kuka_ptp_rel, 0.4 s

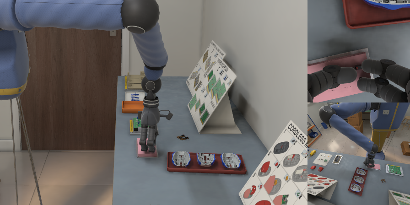R joints 97 37 -125 114 -63 -8 -83, 642 -215 805, 0 -5 -100, -38 -92 4, 3, tips 0 -14 158, 15 14 160, -15 9 159. Torso joints 739. Base. Camera 327 -2058 1554, 17 94 -29, 99 -17 2

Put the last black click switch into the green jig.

PTP_REL {A1 1.40, A2 -1.71, A3 2.71, A4 0.61, A5 -2.65, A6 2.52, A7 8.21}
GRIP(0.3)
